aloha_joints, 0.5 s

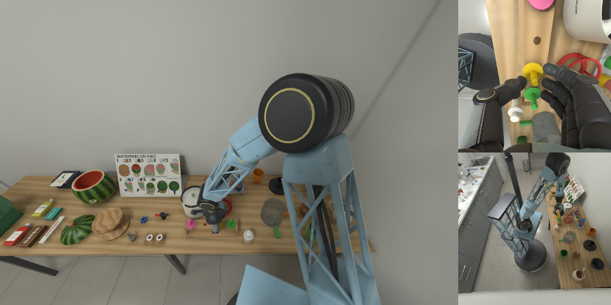R joints -40 33 24 129 -49 26 82, 337 430 134, 12 -1 -99, 91 39 11, 26, tips 0 -26 176, 30 24 178, 0 23 178, -30 24 178. Torso joints 573. Base. Head 22 41. Camera 18 235 932, 70 28 -66, 37 -93 0
[-0.692, 0.570, 0.427, 2.243, -0.851, 0.458, 1.436, 0.17, 0.000, -0.026, 0.176, 0.030, 0.024, 0.178, 0.000, 0.023, 0.178, -0.030, 0.024, 0.178, 0.573, 0.000, 0.000, 0.000, 0.382, 0.721]

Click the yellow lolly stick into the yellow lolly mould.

[-0.740, 0.619, 0.372, 2.246, -0.939, 0.409, 1.528, 0.11, 0.000, -0.020, 0.176, 0.030, 0.019, 0.178, 0.000, 0.018, 0.178, -0.030, 0.019, 0.178, 0.573, 0.000, 0.000, 0.000, 0.381, 0.721]
